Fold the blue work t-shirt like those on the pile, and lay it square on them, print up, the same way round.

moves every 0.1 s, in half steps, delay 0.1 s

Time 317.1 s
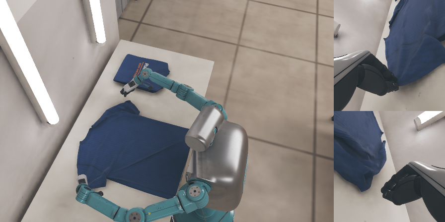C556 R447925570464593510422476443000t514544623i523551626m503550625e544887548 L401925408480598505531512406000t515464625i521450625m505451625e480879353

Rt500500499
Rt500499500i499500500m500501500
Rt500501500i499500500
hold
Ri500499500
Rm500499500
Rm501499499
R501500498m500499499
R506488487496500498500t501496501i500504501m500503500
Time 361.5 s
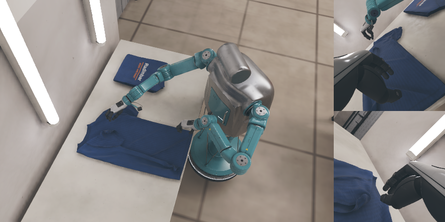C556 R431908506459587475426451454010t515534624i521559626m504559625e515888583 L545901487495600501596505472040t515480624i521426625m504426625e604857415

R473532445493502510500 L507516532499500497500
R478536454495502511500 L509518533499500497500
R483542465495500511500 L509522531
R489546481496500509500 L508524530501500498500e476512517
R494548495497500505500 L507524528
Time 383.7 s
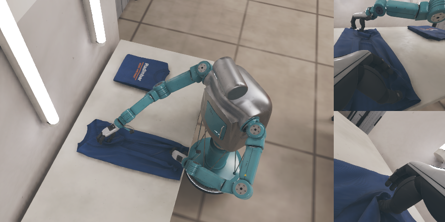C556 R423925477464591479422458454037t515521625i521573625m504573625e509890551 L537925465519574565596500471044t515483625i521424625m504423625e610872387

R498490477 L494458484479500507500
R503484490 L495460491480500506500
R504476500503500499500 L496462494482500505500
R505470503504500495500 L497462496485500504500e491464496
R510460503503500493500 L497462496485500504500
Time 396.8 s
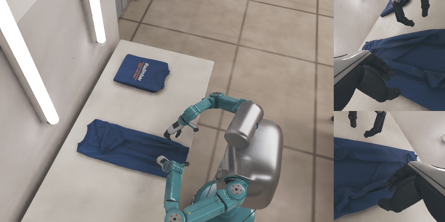C556 R526917483500600500405500468028t515525625i521569625m504569625e596896539 L511917433500600500563500422029t515475624i521431626m504431625e524858342

R493554488 L499554502e500524509
R495546491 L499546502
R496536494499498502500 L499536502500498500500
R497520496 L501518503
hold
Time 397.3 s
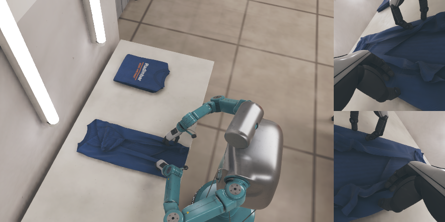C556 R524929480500600500406500467028t515525625i521568625m504569625e598900537 L511929434500600500563500422029t515475624i521431626m504431625e524863343

L500500500
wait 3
R500504500 L500504500
R500506500 L500508500
R500508500 L500508500
R500508500 L500506500
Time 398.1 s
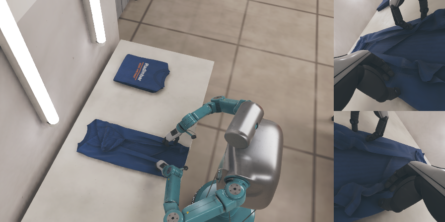C556 R524930480500600500406500467028t515525625i521568625m504569625e599901537 L511930434500600500563500423029t515475624i521431626m504431625e524864344

R501506498 L500506500
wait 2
R500502500
Ri501501500m500499500
hold
R500502500
Rt500500499
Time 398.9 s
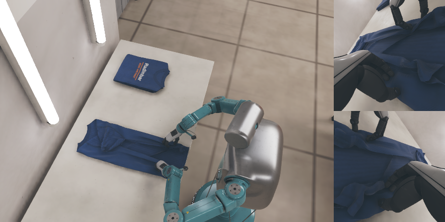C556 R524931480500600500406500467028t515525624i522569625m504568625e599901536 L511931434500600500563500422028t515475625i521431626m504432625e524864344

Lt501500501
hold
L501502498i500501499
R505504498t500499500i500501500 L505504498
R510504498t500502500i499498500m500499500 L510504498t500501500
R513504495t501506499i499496499m500497499 L513502495
R516504494t501509499i500494499 L516502494m499499500
R518504495t500506499 L518504495
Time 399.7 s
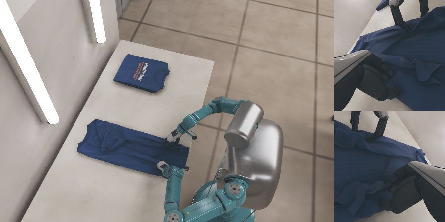C556 R526931479499600500406499467023t516528623i521566625m504567625e601902537 L513931433499600500563500422028t516475625i521432625m504432625e525865343

R520504496t500502500i500498500m500498500 L518504495i500500501
R520504496t500499500 L518502495i500499501m500499501
R518504495t500497501i500501501 L519504493t499501499
R518506495 L519504493
R518506495 L519504493m501500500
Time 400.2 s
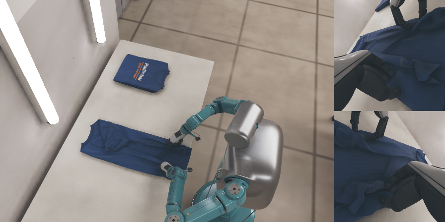C556 R531932478499600500406499467019t516531623i521564625m504565624e603902537 L518932432499600500563501422029t515475624i521431626m503431625e526866341

R518504495 L518504495
R520506494t500499500 L518504495
R520506494 L519504493t500500501i500501500
R518504495 L519504493
R515506496t500499501m500499501 L515504496
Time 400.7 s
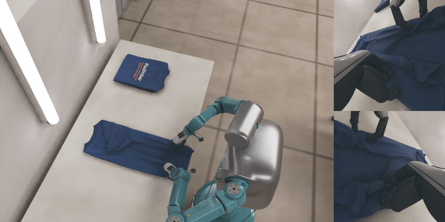C556 R536932476499600500406499467020t515529624i521564625m504565625e606903538 L523932430499600500563501423030t515476624i521431626m504431625e527867340

R512506499i500501500 L510504498t501499500m500501501
L505504498
hold
Ri500499500m500498500
hold
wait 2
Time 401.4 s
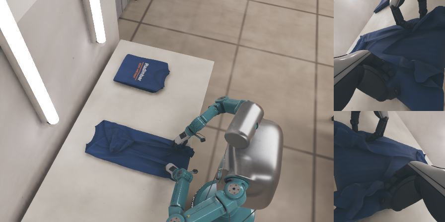C556 R537932476499600500406499467020t515529624i521563625m504564625e607903538 L524932430499600500563501422028t515475625i521432625m504431625e527868340

Lm500500499
Li500500499
R502502501 L503500499t500503499i500498499m500498499
R502484501501504498500t500498500i500503501m500501500 L501482498499498497500t500506499i500495499m500495500
R499462502501506498500t500495500i500506501m500505500 L497460501i500495500
R495440502500508500500t500493500i500508500m500508500 L494440504500494500500t500503501
R488430506500510500500t500494500m500507500 L489432504502490501500t500500501i500500501
R473432509499512502500i500504500 L473432509504488502500m500501501e490460506
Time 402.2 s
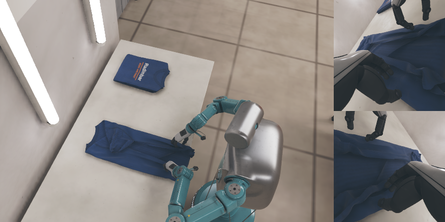C556 R537920477500600500404500473033t515523625i521571625m504571625e600901537 L523920430500600500567500425038t515480624i521427625m504427625e526862340

R455438516500512504500 L453436515503486504500m500501500
R436444522499514506500 L436444522505486504500
R424450528499514506500 L423450525505486504500
R417456529499514506500 L417458529505486504500
R417464529498514508500 L417464529505486504500
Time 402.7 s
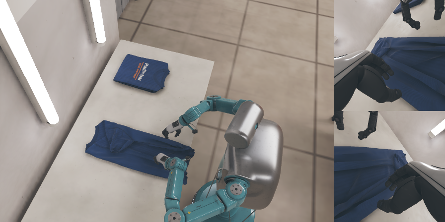C556 R519906483495600500401495485036t515521625i521573626m504572625e587895534 L506905436496600504576505435037t515479625i521428626m504428625e523855344

R419474530499514506500 L420474528504488506500e487484531
R424482528500512504500 L423480525502488505500
R424484528500510504500 L423484525503488504500
R423486530500510504500 L423486525503488504500
R423488530500512504500 L423488527503490504500
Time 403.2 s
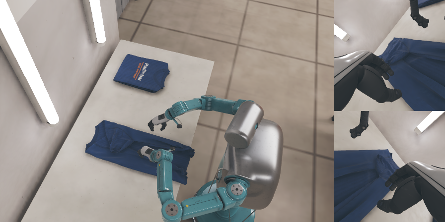C556 R498900490491600500400491496036t515521625i521573626m504572625e577889530 L484900443493600505582509444037t515479625i521428626m504428625e519852354

R422490529499512506500 L420490528503490504500
R419492530502510505500 L418494527502490505500e490494548
R421494531502510505500 L421496526502490505500
R434496526500508504500 L431496522503490504500
R448498520500506504500 L447498517501492503500
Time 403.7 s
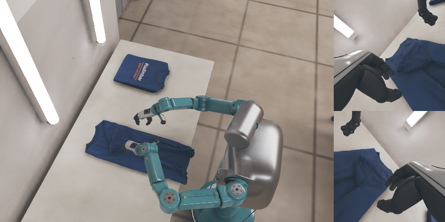C556 R477898498488599501401488505036t515521625i521573626m504572625e568882524 L463898450490599506587512452037t515479625i521428626m504428625e517852367

R472500511501504503500 L471500508
hold
R499500502
hold
hold
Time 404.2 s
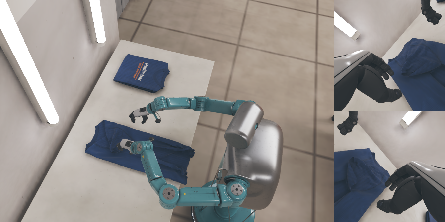C556 R474898500487599501401487507036t515521625i521573626m504572625e567880523 L460898451488599506588513453037t515479625i521428626m504428625e517852370

R500502500 L499502502
R500514500e498518495 L499514502e499546502
R498532499e494548488 L499532502e498598504
R498548499e490570484 L498548499501500498500e498622508
R498546499e490572484 L498548499e501620512
R500534500e489564486 L500536500e501608516
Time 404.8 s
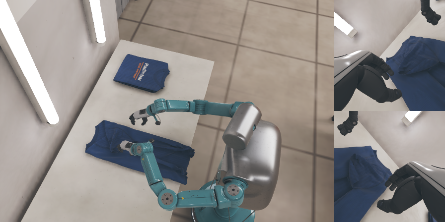C556 R473906500487599501401487507036t515521625i521573626m504572625e565893520 L459906451489599507588512453037t515479625i521428626m504428625e516875371

R503518499e490548484 L502520501499500502500e506586520
Re495524487 L501504498e508554520
R501496498 Le508520511
hold
hold
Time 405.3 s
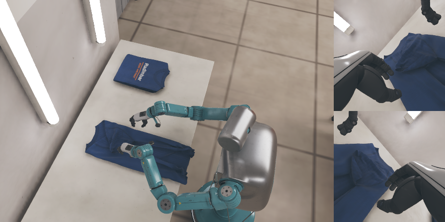C556 R474908499487599501401487507036t515521625i521573626m504572625e564899517 L460908451489599506587513453037t515479625i521428626m504428625e518887375

hold
B503500500
B512499501
B522498501
B524498501
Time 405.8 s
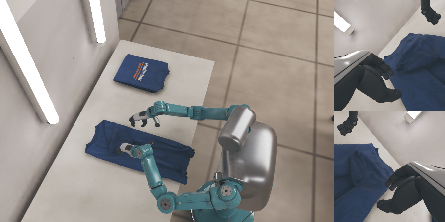C556 R471908500487599501401487507036t515521625i521573626m504572625e559899519 L457908452488599506588513454037t515479625i521428626m504428625e513887376

B516499501
hold
B500500500
B500500500
B502500500
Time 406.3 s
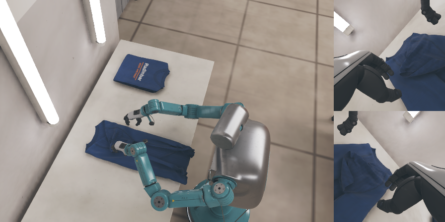C556 R465909502487599501401487507036t515521625i521573626m504572625e555899520 L451909454489599506588513454037t515479625i521428626m504428625e509887378

B504499500
B506499500
B506500500
B507500501
B508499501
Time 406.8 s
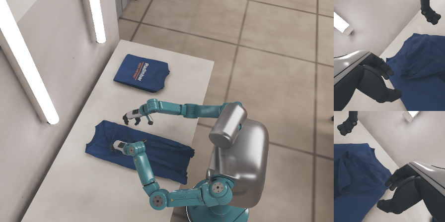C556 R462909503487599501401487506036t515521625i521573626m504572625e552899521 L449909455489599506588513454037t515479625i521428626m504428625e507888379

B508499500
B509499500
B509499501
B510499501
B510500500
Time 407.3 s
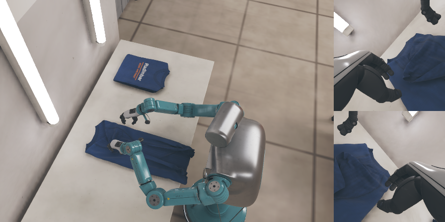C556 R457909504487599501401487506036t515521625i521573626m504572625e547899523 L444909456489599506588513454037t515479625i521428626m504428625e502888380

B510500500
B510499501
B511499501
B511499500
B510499500
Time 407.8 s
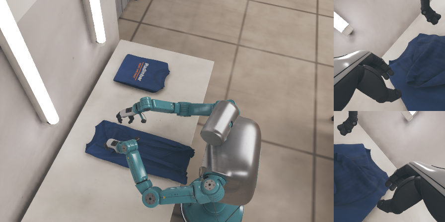C556 R452909506487599501401487506036t515521625i521573626m504572625e542899525 L439909458489599506588513454037t515479625i521428626m504428625e497887382

B510499501
B509499501
B509499500
B509500500
B508500501
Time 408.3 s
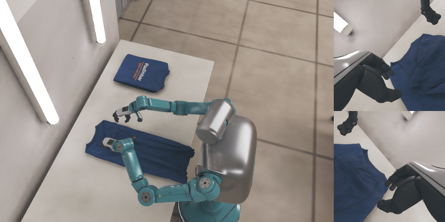C556 R447909508487599501401487506036t515521625i521573626m504572625e537899527 L434909460489599506588513454037t515479625i521428626m504428625e492887384

B507499501
B506499500
B505500500
B505500500
B504500500
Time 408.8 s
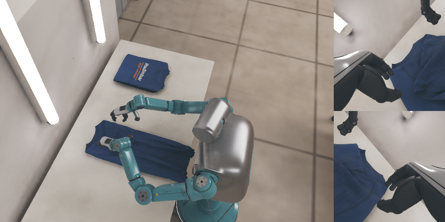C556 R443909509487599501401487506036t515521625i521573626m504572625e533899528 L430909460489599506588513454037t515479625i521428626m504428625e489888385

B503500500
hold
hold
hold
B501499500
B502499500
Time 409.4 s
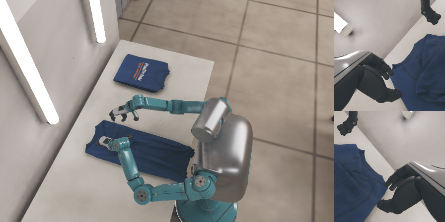C556 R442909509487599501401487506036t515521625i521573626m504572625e532899528 L429909461489599506588513454037t515479625i521428626m504428625e488887385

B503500500
B503500500
R500500500 B503500501
B503500501
B504500500
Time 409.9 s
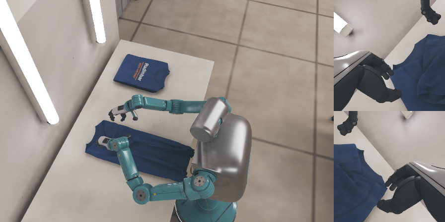C556 R441909510487599501401487506036t515521625i521573626m504572625e531899529 L428909461489599506588513455037t515479625i521428626m504428625e486887385

B505500500
B505499500
B505499500
B505500500
B505500500
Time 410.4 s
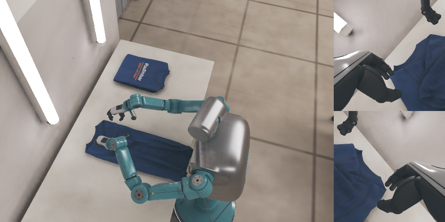C556 R438909511487599501401487506036t515521625i521573626m504572625e528899530 L425909462489599506588513455037t515479625i521428626m504428625e484887386

B505500500
B505499501
B505499501
B504500500
B504500500
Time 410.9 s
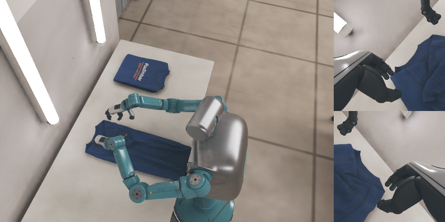C556 R435909511487599501401487505036t515521625i521573626m504572625e526899530 L422909463489599506588513455037t515479625i521428626m504428625e481887387

B503500500
B503500500
B503500500
hold
hold
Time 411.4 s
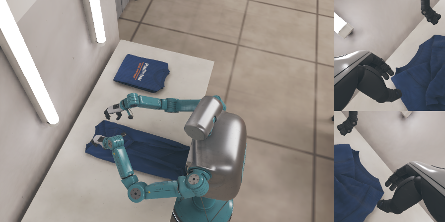C556 R434909512487599501401487505036t515521625i521573626m504572625e524899531 L421909463489599506588513455037t515479625i521428626m504428625e480887388

hold
hold
hold
R500504500 L500504500e503510504
R500516500e496522489 L500516500e507540517
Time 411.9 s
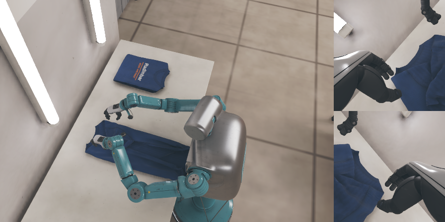C556 R434909512487599501401487505036t515521625i521573626m504572625e524899531 L421909463489599506588513455037t515479625i521428626m504428625e480888388

R497530501e493544483 L499530502e510570529
R497536501e490552484 L497536501e509580531
R500524500e492542485 L498524499e509566531
R503504499e495522487 L503506499e511540528
Re498504490 L503496499e508516515
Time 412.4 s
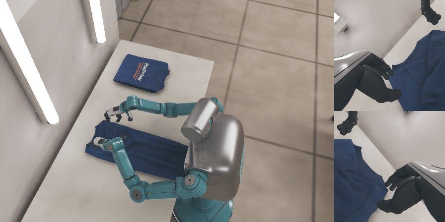C556 R434916512487599501401487505036t515521625i521573626m504572625e522910527 L421916463489599506588513455037t515479625i521428626m504428625e483905395

hold
hold
hold
hold
hold
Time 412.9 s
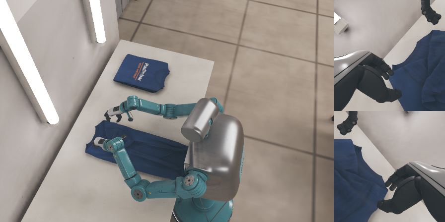C556 R434915512487599501401487505036t515521625i521573626m504572625e523910526 L421915463489599506588513455037t515479625i521428626m504428625e483905396

R488500501500502500500e494486508 L487502505e491486500
R475500506499504497500e486472515 L472502507499498497500e483470503
R464504509500506496500e479462512 L458502509497496496500e482464514
R459506511500506496500e477458507 L453506511497496496500
R459508511498508495500e476460495 L453508511498496495500
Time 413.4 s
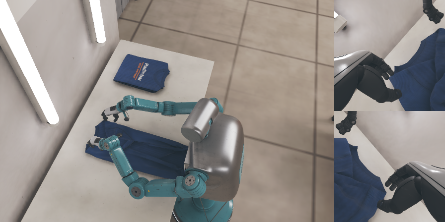C556 R427916513490599502401490509036t515521625i521573626m504572625e518902528 L413916465491599504589510456037t515479625i521428626m504428625e480898399

R462510510498508495500 L455510510498496495500
R465512508500508496500 L460512510497496496500
R470514508499508497500 L465514508497496496500
R476518508498508495500 L471518506497498496500
R480522506499506493500 L473522505498498495500
